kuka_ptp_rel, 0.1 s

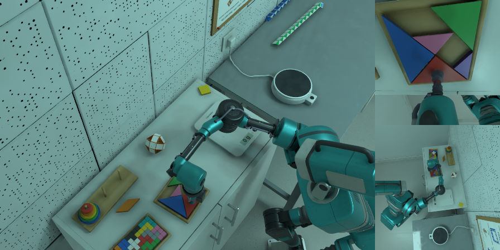R joints 140 26 -92 77 -80 95 -98, 522 -61 15, 0 0 -100, -52 -86 0, 0. Torso joints 208. Camera 617 500 1326, -7 -55 -83, -99 11 1

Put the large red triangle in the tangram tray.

GRIP(40.0)
